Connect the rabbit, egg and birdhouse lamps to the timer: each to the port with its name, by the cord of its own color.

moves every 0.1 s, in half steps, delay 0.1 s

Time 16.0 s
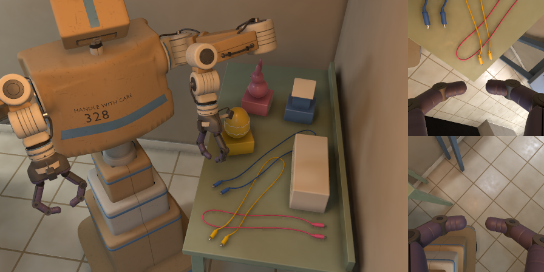C544 R414701397523590462413502451022t500481630i500519630e347637415 L505721451508593464562467429022t500520630i500481630e539650509

L522578525541500509500e487498480
L530578531545504512500e488512474
L535572531543506515500e495528473
L530576528534506514500
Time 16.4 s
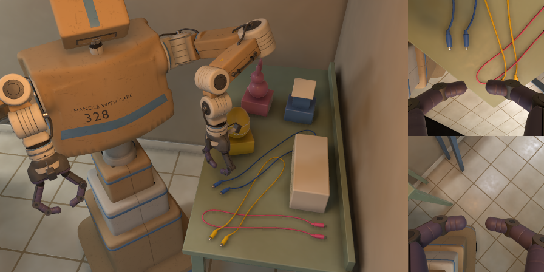C544 R414702396523590462413502451022t500481630i500519630e347637415 L511738457500600494563495422022t500520630i500481630e537652504

L522572521523504512500
L511554512513502506500
L504534505
L498514503
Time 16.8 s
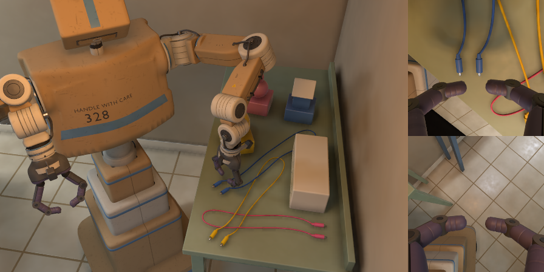C544 R414701396523590462413502451022t500481630i500519630e347637415 L515752460492599510560513421022t500520630i500481630e537660500

hold
L499498502
hold
L501500503
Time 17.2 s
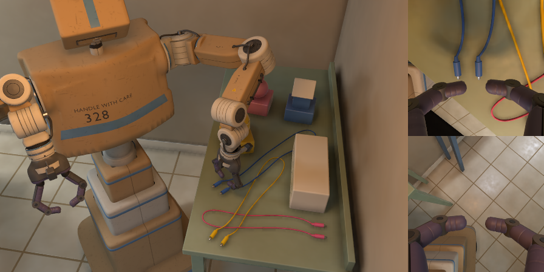C544 R414701396523590462413502451022t500481630i500519630e347637415 L515753460493599510560512421022t500520630i500481630e537661500

L504514505
L506530506
L507540507
L506542506
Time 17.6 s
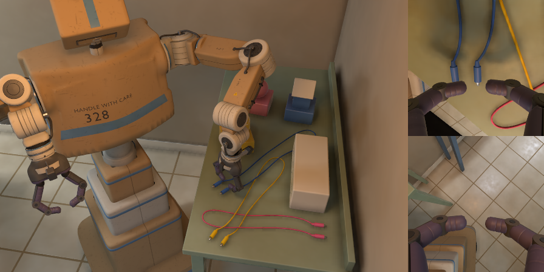C544 R414701396523590462413502451022t500481630i500519630e347637415 L516759461493599510560512421022t500520630i500481630e538664499

L502534504
L499528502
L499522502
L499518502
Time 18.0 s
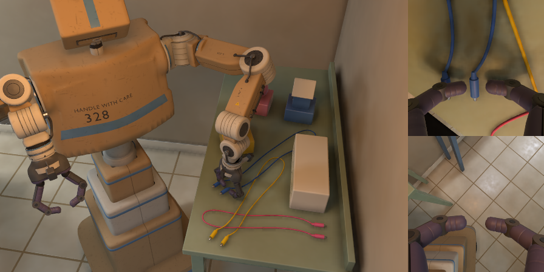C544 R414701396523590462413502451022t500481630i500519630e347637415 L516766461493599510560512421022t500520630i500481630e538669498

L499510502
hold
hold
Lt500495501i500504500
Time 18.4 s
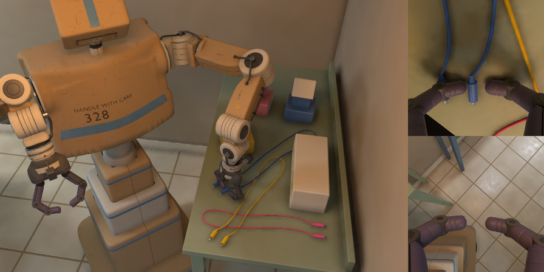C544 R414701396523590462413502451022t500481630i500519630e347637415 L516767461493599509561512421021t500519629i500481630e538670498

hold
Li500504500
L500502504t500498501i500504501
Lt500498501i500504501
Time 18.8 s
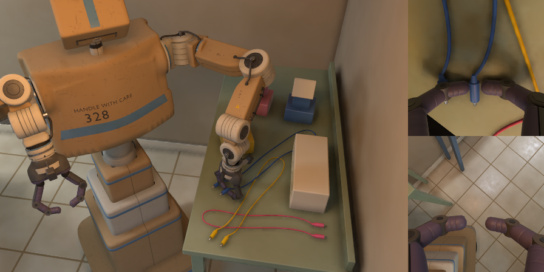C544 R414701396523590462413502451022t500481630i500519630e347637415 L516767461493599509560512421011t500514629i500485630e538670498

Lt500503501i500504501
Lt500499499i500505497
Lt500491494i500517488
Lt500483489i500525480
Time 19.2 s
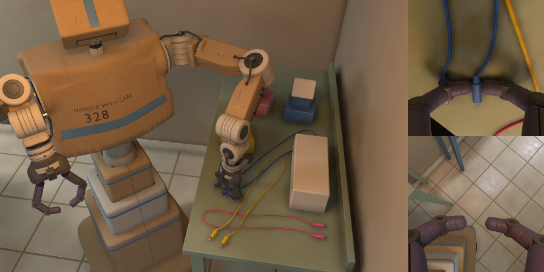C544 R414701396523590462413502451022t500481630i500519630e347637415 L516768461493599510560512421006t500513628i500490629e538670498

Lt500482488i500526479
Lt500481488i500527479
Li500528479
hold
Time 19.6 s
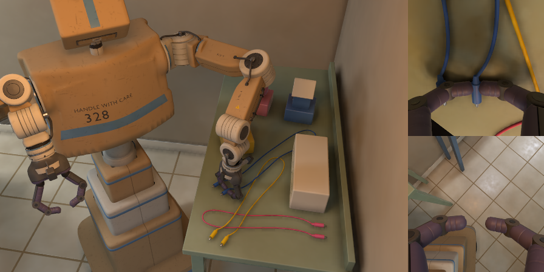C544 R414701396523590462413502451022t500481630i500519630e347637415 L516768461493599510560512421005t500511628i500489629e538670498

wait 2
L499490502
L499480502
L501472503500498500500
L502468501497492498500
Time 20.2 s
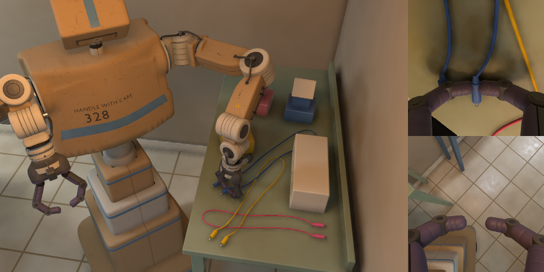C544 R414701396523590462413502451022t500481630i500519630e347637415 L516765461493599510561512421004t500511628i500490629e538668499

L510468499487472494500
L518472497479450492500
L527482495475438491500e531496548
L528496496474434493500e526504542
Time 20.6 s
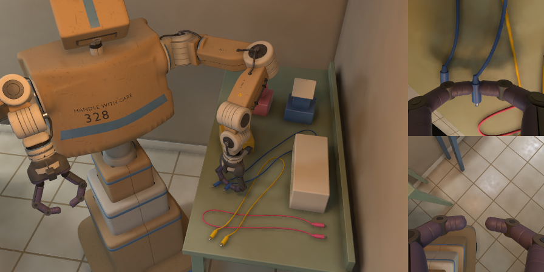C544 R414701396523590462413502451022t500481630i500519630e347637415 L519760460497600497579501439004t500511628i500490629e544666507

L531504496473434497500
L535506496474434500500
L540502497477432502500
L543500499478432505500
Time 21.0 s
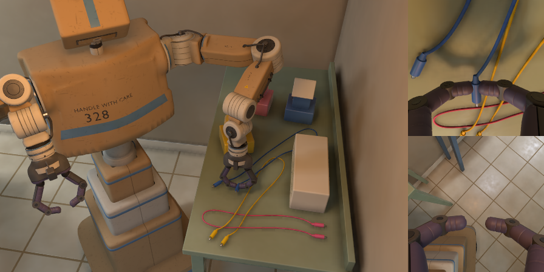C544 R414701396523590462413502451022t500481630i500519630e347637415 L527761458505598478599492486004t500511628i500490629e549670516

L546494498480432509500
L546490498484432514500
L545486500487432520500e510504530
L542484500489432526500e509502531
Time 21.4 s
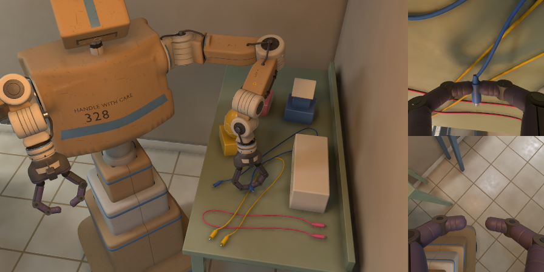C544 R414701397523590462413502451022t500481630i500519630e347636415 L538760457511595470593502537004t500511628i500490629e552672524

L538482500491432530500e506502528
L531484500493436533500e505506522
L532484499495436537500e507506523
L532492499497438538500
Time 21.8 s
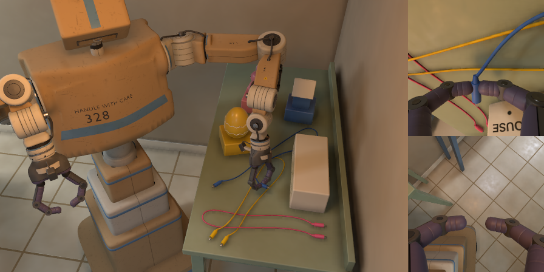C544 R414701396523590462413502451022t500481630i500519630e347637415 L546756457504595468560524576004t500511628i500490629e553673530

L533510497499446535500
L534522495499458528500
L525522497499476516500
L513516499500492504500
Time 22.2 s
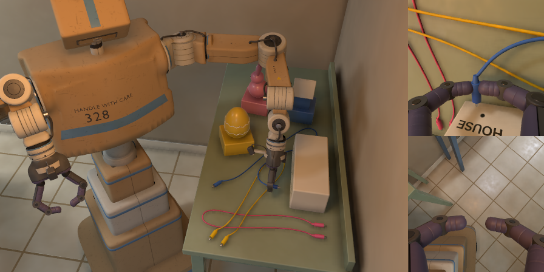C544 R414701397523590462413502451022t500481630i500519630e347637415 L553760456493594467521534592004t500511628i500490629e554677531

hold
L500500500
hold
hold
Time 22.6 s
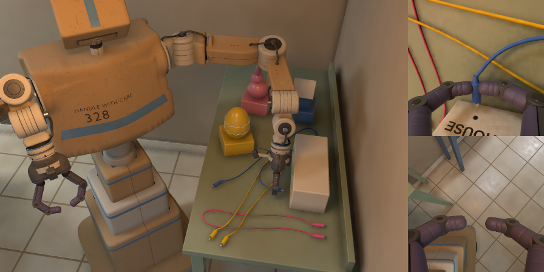C544 R414701397523590462413502451022t500481630i500519630e347637415 L554762456493594467520534592004t500511628i500490629e553678531

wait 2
L496496500
L496494500
hold
L497496501
hold
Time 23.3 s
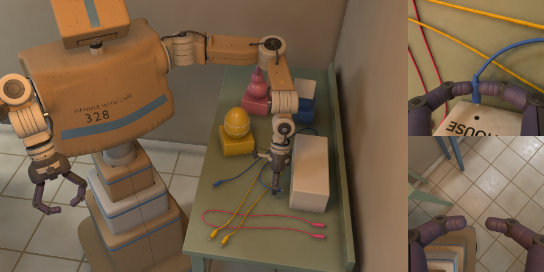C544 R414701397523590462413502451022t500481630i500519630e347637415 L554761455493594467520534592004t500511628i500490629e553677530

hold
L507498500
L517498496
L518498495
L517496496
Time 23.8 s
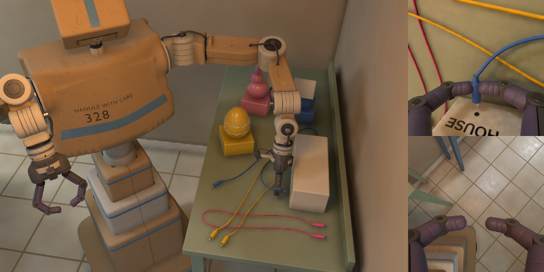C544 R414701397523590462413502451022t500481630i500519630e347637415 L557762455493594467520534592004t500511628i500490629e553678529

L513496499
L510496499
L508498498
L508498498
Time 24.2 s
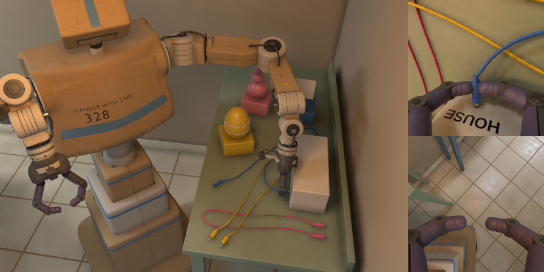C544 R414701397523590462413502451022t500481630i500519630e347637415 L560762454493594467520534592004t500511628i500490629e553678528

L517496496
L528496494
L541498491500498500500
L546498491500496500500
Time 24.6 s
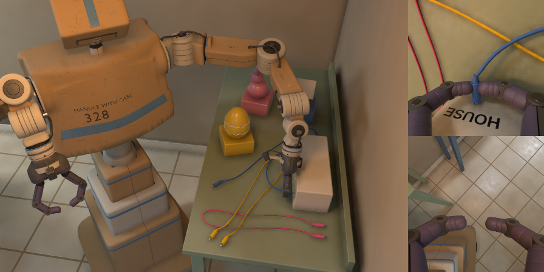C544 R414701396523590462413502451022t500481630i500519630e347637415 L565761452492594467520534592004t500511628i500489629e552678525

L542498493
L533496497
L524496499499498497500
L522498499
